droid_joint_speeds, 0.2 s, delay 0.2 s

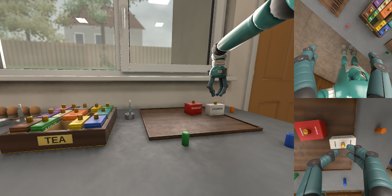R joints 47 114 -58 54 -53 78 -98, 307 -767 132, -1 -2 -100, -56 -83 3, 18, tips 0 -18 146, 12 17 147, -12 17 146. L joints 142 58 -76 75 -62 115 -34, 485 145 416, 0 0 -100, 0 -100 0, 126, tips 0 75 145, 12 -74 147, -12 -74 147. Torso joints 416. Base. Head -46 9. Camera 165 -66 205, 69 -71 -16, -72 -70 0

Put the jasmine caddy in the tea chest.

[-0.06, -0.10, -0.05, -0.01, 0.03, -0.15, -0.01, 0.94, 0.000, 0.030, 0.003, 0.000, -0.024, 0.000, 0.000, -0.024, 0.000, 0.00, 0.00, 0.00, 0.00, 0.00, 0.00, 0.00, 0.00, 0.000, 0.000, 0.000, 0.000, 0.000, 0.000, 0.000, 0.000, 0.000, 0.000, 0.000, 0.000, 0.00, 0.00, 0.00]
